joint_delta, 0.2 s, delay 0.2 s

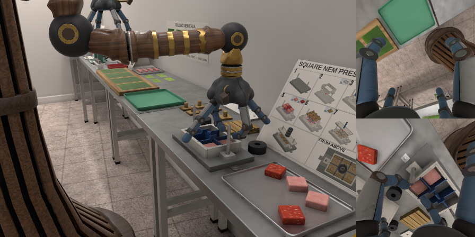R joints -20 -9 51 98 7 -93 -108, 410 -498 70, 0 0 -100, 21 98 0, 46, tips 0 -33 162, 146 0 158, 0 32 163, -146 0 157. L joints 80 53 -111 136 50 -103 148, 425 251 325, 0 0 -100, 0 -100 0, 195, tips 0 110 179, 110 0 179, 0 -110 179, -110 0 179. Torso joints 592. Base. Camera -236 -1057 424, 59 73 -34, 77 -63 -2

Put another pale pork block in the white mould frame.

R549610620493413442172499t500500500i500500500m500500500r501500500 B500500500
